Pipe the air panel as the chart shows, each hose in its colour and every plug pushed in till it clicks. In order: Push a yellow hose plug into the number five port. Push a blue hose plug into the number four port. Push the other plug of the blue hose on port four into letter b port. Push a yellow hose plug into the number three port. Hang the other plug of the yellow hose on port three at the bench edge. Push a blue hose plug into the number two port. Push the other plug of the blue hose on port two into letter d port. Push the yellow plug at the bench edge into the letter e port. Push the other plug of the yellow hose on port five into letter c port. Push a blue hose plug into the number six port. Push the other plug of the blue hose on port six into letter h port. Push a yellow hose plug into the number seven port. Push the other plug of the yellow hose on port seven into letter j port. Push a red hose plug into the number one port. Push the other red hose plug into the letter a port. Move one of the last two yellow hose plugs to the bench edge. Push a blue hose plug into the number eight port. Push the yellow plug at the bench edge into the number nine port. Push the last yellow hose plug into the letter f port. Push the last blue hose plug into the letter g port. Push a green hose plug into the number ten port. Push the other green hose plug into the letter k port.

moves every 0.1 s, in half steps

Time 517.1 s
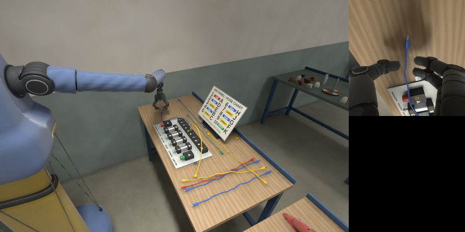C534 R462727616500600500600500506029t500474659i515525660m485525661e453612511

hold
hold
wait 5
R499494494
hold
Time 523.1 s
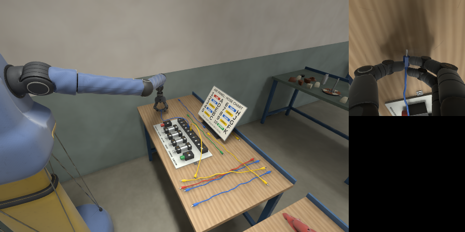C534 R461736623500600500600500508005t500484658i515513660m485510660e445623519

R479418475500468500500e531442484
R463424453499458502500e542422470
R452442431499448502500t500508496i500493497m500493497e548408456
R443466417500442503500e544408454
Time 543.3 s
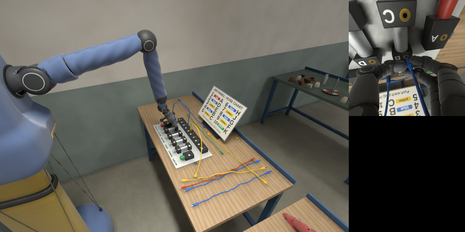C534 R497730559537587534467478592000t500488657i515516663m485503656e458547502

R498496499t500492502i500503497m500516504
R500490500t500491502i500503498m500516504
R502484504t500496501i500503499
R503480505i500501500m500503501
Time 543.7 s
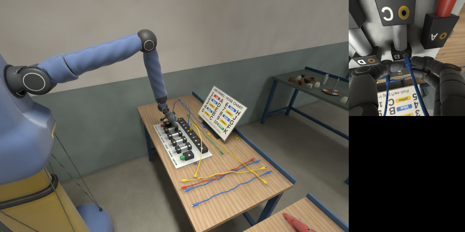C534 R498729560537587534467478592017t500480659i515519660m485520660e458546502

R503482505498500499500m500499500
R502486504
R500494500
hold
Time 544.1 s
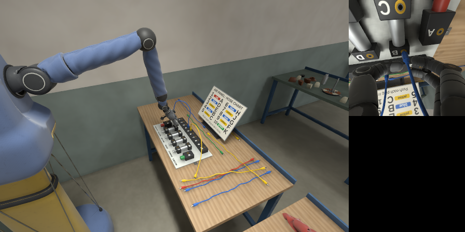C534 R498727561537587533467479592016t500480659i515519660m485519660e458544502

hold
Rt500504500i500496500m500496500
Rt500505500i500495500m500495500
Ri500495500m500495500
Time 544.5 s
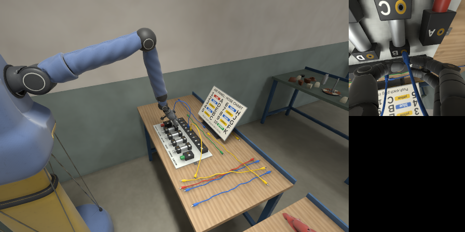C534 R499727561537587533467479592011t500483659i515516660m485516660e458544502

Rt500504500i500495500m500495500
Rt500503500i500499500m500495500
Rt500498500i500501500m500495500
Rm500495500
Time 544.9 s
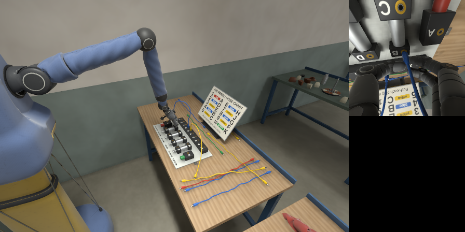C534 R498727561537587533467479592004t500486659i515515661m485510660e458544502

Rm500495500
Rm500495500
Rt500504498i500497498m500497498
Rt500513493i500490494m500492494
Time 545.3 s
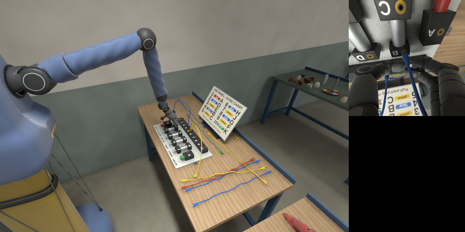C534 R498727561537587533467479592003t500484658i515515660m485505660e458544502

Rt500520488i500484491m500487491
Rt500515491i500486493m500489493
Rt500512493
Rt500512493i500486494m500490495
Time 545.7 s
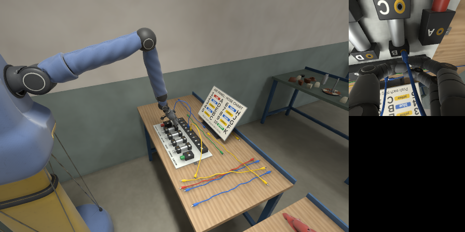C534 R499727561537587534467478592000t500492655i515511658m485501656e458544502

Rt500513492
Ri500485493m500489494
R498502496t500514490i500484492m500488493
R498508496t500515490
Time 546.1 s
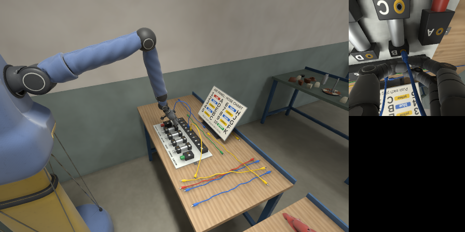C534 R498727561537587534467478592000t500492656i515511658m485500657e458544502

R501514496
R501522496t500516490i500483492m500488492
R501528496t500516490
R501534493m500487492
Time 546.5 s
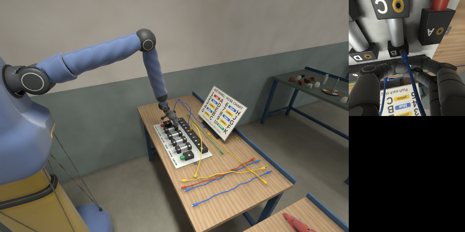C534 R499728562537587534467478592000t500493654i515511657m485500657e458546502

R501534493
hold
hold
hold
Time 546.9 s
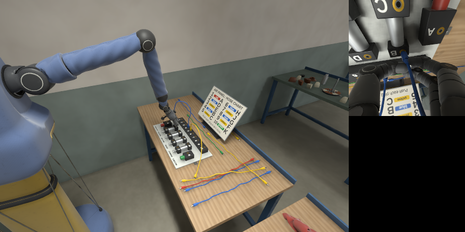C534 R499728562536587534467478592000t500494653i515511656m485500657e458547502

hold
R496530492
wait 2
R497514488
R500502484e498508509
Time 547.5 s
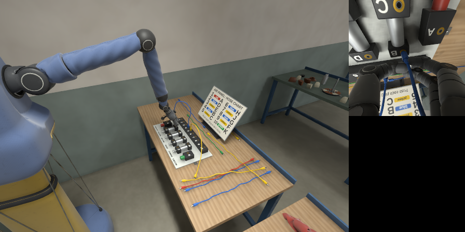C534 R499728561536587534468478592000t500494654i515511657m485500657e458546502

R500508487
R500518490
R502526491
R503532490
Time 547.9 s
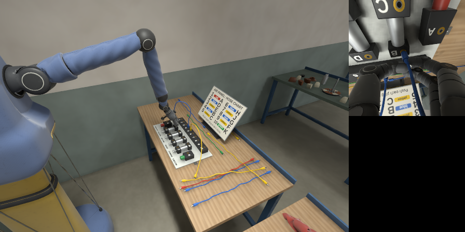C534 R499728561536587534468478592000t500494654i515512657m485500657e458546503

R503532490500500497500
hold
hold
hold
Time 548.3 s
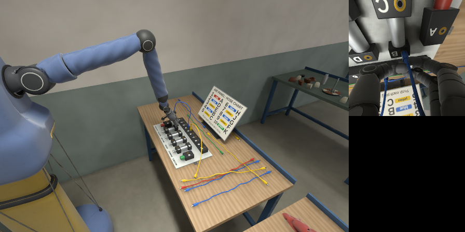C534 R500730561536587534468477592000t500494654i515512657m485500657e458547502

hold
hold
hold
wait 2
R498506493
